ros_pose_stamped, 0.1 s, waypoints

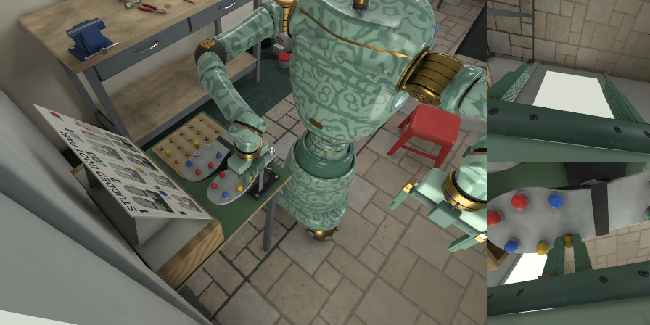R 509 18 148, 0 0 -100, -100 -5 0, 14. L 407 412 307, 0 0 -100, 0 100 0, 110. Base. Camera 804 332 830, -38 -43 -82, -73 69 -2
right_pose: {position: {x: 0.5085, y: 0.0178, z: 0.1475}, orientation: {x: 0.725, y: -0.689, z: 0.000, w: 0.002}}
right_gripper: {position: 0.0141}
left_pose: {position: {x: 0.4069, y: 0.4119, z: 0.3070}, orientation: {x: 0.001, y: -1.000, z: 0.000, w: 0.000}}
left_gripper: {position: 0.1100}
base: {forward: 0.0000, left: 0.0000, turn_left: 0.000}

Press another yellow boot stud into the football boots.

right_pose: {position: {x: 0.5086, y: 0.0179, z: 0.1515}, orientation: {x: 0.725, y: -0.689, z: -0.002, w: -0.001}}
right_gripper: {position: 0.0001}
left_pose: {position: {x: 0.4066, y: 0.4116, z: 0.3069}, orientation: {x: 0.000, y: -1.000, z: 0.000, w: 0.000}}
base: {forward: -0.0001, left: 0.0003, turn_left: 0.000}
